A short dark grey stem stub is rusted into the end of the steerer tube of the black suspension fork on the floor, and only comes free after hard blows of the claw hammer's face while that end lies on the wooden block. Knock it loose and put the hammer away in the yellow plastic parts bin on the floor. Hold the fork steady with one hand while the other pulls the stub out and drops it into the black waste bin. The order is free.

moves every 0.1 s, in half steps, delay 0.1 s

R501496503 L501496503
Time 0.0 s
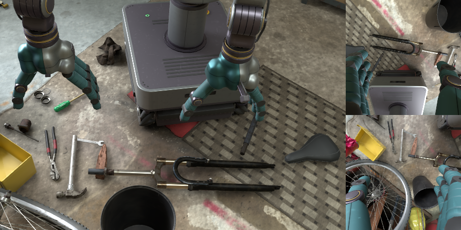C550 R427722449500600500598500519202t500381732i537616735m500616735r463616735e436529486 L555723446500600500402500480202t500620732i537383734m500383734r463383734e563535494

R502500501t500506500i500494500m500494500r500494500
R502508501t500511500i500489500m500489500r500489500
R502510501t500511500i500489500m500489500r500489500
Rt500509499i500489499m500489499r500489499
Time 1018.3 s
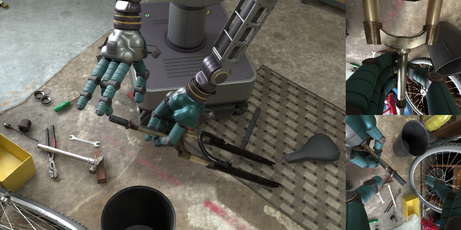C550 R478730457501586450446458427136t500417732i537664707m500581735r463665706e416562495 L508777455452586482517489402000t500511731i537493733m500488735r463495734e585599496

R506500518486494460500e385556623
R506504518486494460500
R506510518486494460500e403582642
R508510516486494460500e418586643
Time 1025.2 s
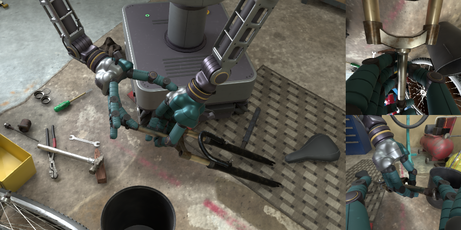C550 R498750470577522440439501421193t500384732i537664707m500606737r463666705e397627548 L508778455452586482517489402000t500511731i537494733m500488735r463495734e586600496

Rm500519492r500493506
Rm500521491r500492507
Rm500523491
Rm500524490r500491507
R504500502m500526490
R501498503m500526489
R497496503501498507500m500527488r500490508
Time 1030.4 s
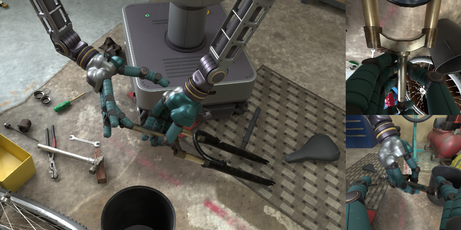C550 R492747472581530450447501415200t500384732i537664707m500613735r463672699e394616540 L505776454451586482518489402000t500511731i537492734m500488735r463495734e584599496

R461492490491514527500r500504494
R463492489r500504494
Rr500505493
Rr500506492 L525498512
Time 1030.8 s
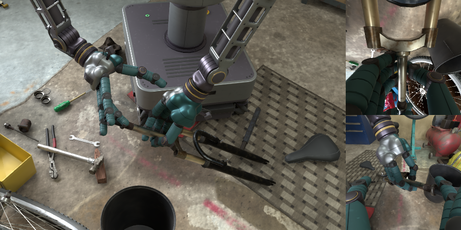C550 R490746472579533448446498416199t500384732i537664707m500611735r463671700e392613542 L505776454451586482518489402000t500512731i537493734m500489735r463495734e585599496

hold
Rm500533484r500507491
Rr500507491
Rr500507490
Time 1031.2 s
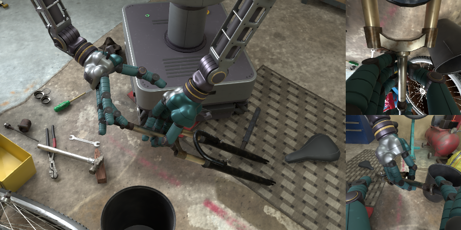C550 R490746472578534448445497416200t500385732i537664707m500613735r463671700e391613543 L505776454452586482518489402000t500512731i537493734m500489735r463496734e585599496

Rr500507490
Rr500507490
Rr500507490
R480496490492510514500r500507490e480498544
R489500491493510512500m500530485r500507490
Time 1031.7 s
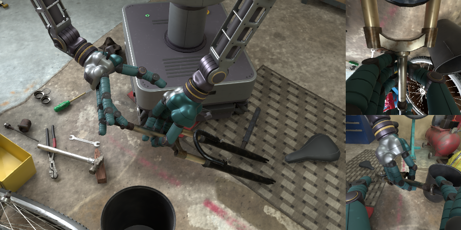C550 R490746472578534448446497416201t500385732i537664707m500614735r463672699e391612542 L505776454452586482518489402000t500512731i537493734m500489735r463496734e585599496

R496502494492510510500r500507490
R502502494493510506500r500507490
R505498493494510500500m500527486r500506491
R507492494496512494500m500524487r500505493
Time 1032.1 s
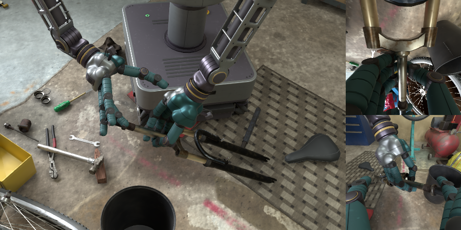C550 R492747472579531447445497417202t500385732i537664707m500618733r463675696e392616544 L506777455452586482518489402000t500512731i537492734m500489735r463496734e585599496

R504486495496510488500t500505500m500498499r500492508
R500480496497510481500m500490502r500488512e511532522
R498478495499508480500t500510500m500485503r500489512e512530518
R501480498500506485500t500509500m500487501
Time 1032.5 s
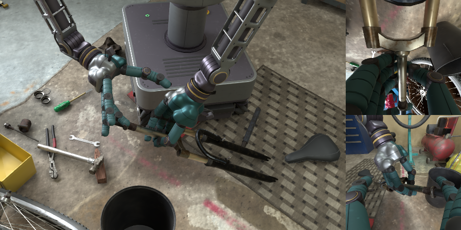C550 R493745471579522443441503420194t500388732i537664707m500611734r463671700e395622546 L507777455452586482518490402000t500511731i537492734m500489735r463496734e585599496

R503484499497502490500t500508500m500497500
Rt500506499m500497499r500499501
Rt500497500m500499500r500499501
Rt500501502i500495505m500486502r500496503
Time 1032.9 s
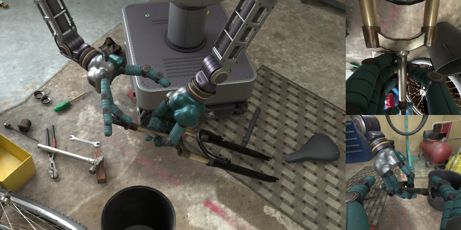C550 R493743470579515441439508421175t500398732i537664707m500601735r463665706e396625548 L508777455452586482517489402000t500511730i537492734m500489735r463496734e586599496

Rt500511503i500490508m500474502r500491507
Rt500518503i500490508m500469502r500489509
R502496501i500490508m500481501r500490508
R509500499499496497500t500495497i500509493m500520497r500504497
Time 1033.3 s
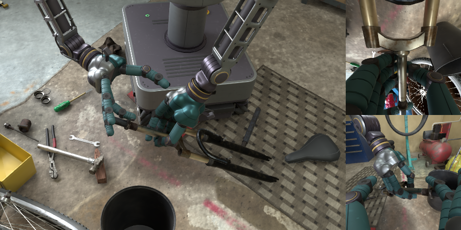C550 R493743470579515441439508421144t500405735i537655714m500577737r463660710e396625548 L508777455452586482517489402000t500511730i537492734m500489735r463496734e586599496

R516504498499494497500t500494497m500522497r500507494
R521508496t500489497m500524497r500509493
R520508498t500499499m500505499r500505495
R515506500t500495500m500507500
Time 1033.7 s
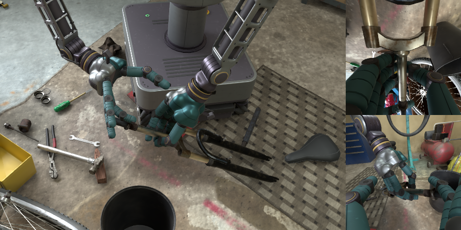C550 R495744470581513442441509420161t500403733i537663708m500593735r463665706e398627546 L508777455452586482517489402000t500511730i537492734m500489735r463496734e586599496

R510502502t500502500m500498500
R510500502t500496500m500505500r500499501
R510500502501498503500t500492499m500511499
R508498501501498503500t500487500m500519499r500499501
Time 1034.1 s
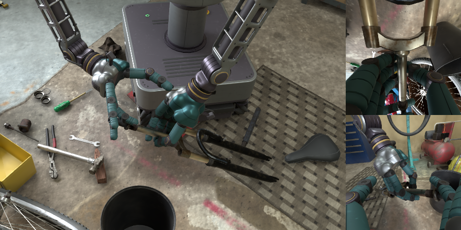C550 R497746469580514442441508420165t500402732i537664707m500595735r463665705e400629546 L508777455452586482517489402000t500511730i537492734m500489735r463496734e586599496

Rt500486500m500521498r500499500
Rt500490500m500520497r500499500
Rt500494500m500516496r500499500
Rt500496499m500515495r500497502
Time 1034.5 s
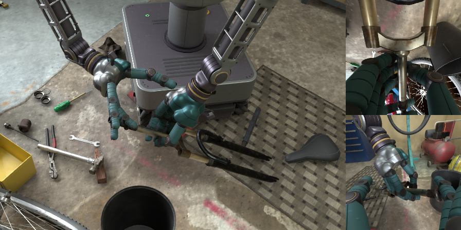C550 R498746470580515442441507420195t500387732i537664707m500610736r463667704e399628546 L508777455452586482517489402000t500511730i537492734m500489735r463496734e586599496

Rt500499500r500497502
hold
R502498501498498504500m500512494r500496502
R502502501499496508500r500496502
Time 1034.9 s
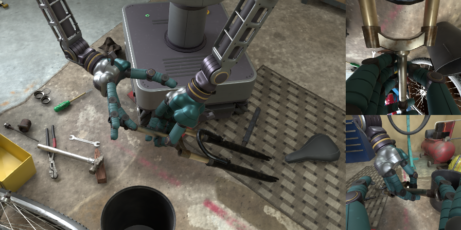C550 R498746470580515442441507420201t500384732i537664707m500613736r463667704e399628546 L508777455452586482517489402000t500511730i537492734m500489735r463496734e586599496

R502504501501496513500r500495502
R502506501500496515500m500513493r500495502
R500506500499496517500m500513493r500498499e490482494
R496506500499496517500r500499498
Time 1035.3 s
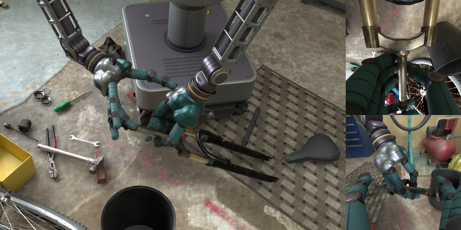C550 R498748470579520443441503419202t500384732i537664707m500615735r463663707e398626545 L508777455452586482517489402000t500511731i537492734m500489735r463496734e586600496

R494504500500496515500m500510495r500502497
R494502500499496513500r500504496
R496502500500496511500r500507495
Rm500514494
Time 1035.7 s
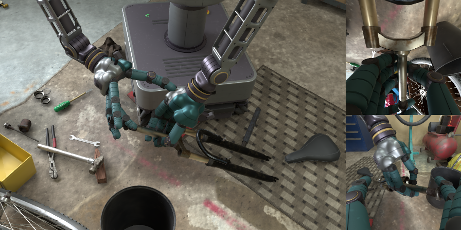C550 R498749470579525444442500418199t500384732i537664707m500611735r463658710e396624545 L507777455452586482517489402000t500511731i537492734m500489735r463496734e586600496

hold
R494498498
Rr500501499
Rm500512496r500501500
hold
Rr500500501
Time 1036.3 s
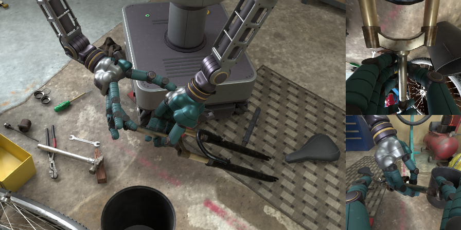C550 R498750471579526445443500418201t500384732i537664707m500614734r463664706e397623544 L507777455452586482517489402000t500511731i537492734m500489735r463496734e586600496

R488498497499498513500m500509496r500500501
R484498498498498516500
R480498496499498519500m500509496
R478498495498498521500r500497503
